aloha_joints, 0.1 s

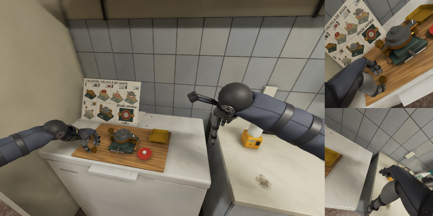R joints 92 17 -75 98 -123 97 -106, 561 5 222, 0 0 -100, 100 0 0, 96, tips 15 -12 123, 21 106 124, 4 106 125, -13 107 122, -28 104 102. L joints 109 108 -117 112 68 -49 23, 407 539 54, 0 0 -100, -98 -20 0, 33, tips 14 -22 124, 25 -70 126, 5 -70 125, -10 -42 57, -22 -41 52. Torso joints 671. Base. Camera 133 37 555, 78 35 -52, 40 -92 0
[1.897, 1.883, -2.037, 1.955, 1.179, -0.855, 0.408, 0.35, 0.014, -0.022, 0.124, 0.025, -0.070, 0.126, 0.005, -0.070, 0.125, -0.010, -0.042, 0.057, -0.022, -0.041, 0.052, 1.598, 0.296, -1.308, 1.703, -2.150, 1.692, -1.850, 1.00, 0.015, -0.012, 0.123, 0.021, 0.106, 0.124, 0.004, 0.106, 0.125, -0.013, 0.107, 0.122, -0.028, 0.104, 0.102, 0.671, 0.000, 0.000, 0.000]

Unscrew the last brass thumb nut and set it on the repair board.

[1.961, 1.881, -1.981, 1.873, 1.483, -0.925, -0.053, 0.45, 0.015, -0.018, 0.124, 0.024, -0.075, 0.125, 0.006, -0.076, 0.125, -0.010, -0.040, 0.063, -0.021, -0.039, 0.056, 1.598, 0.294, -1.308, 1.701, -2.150, 1.692, -1.851, 1.00, 0.015, -0.012, 0.123, 0.021, 0.106, 0.124, 0.004, 0.106, 0.125, -0.013, 0.107, 0.122, -0.028, 0.104, 0.102, 0.670, 0.000, 0.000, 0.000]
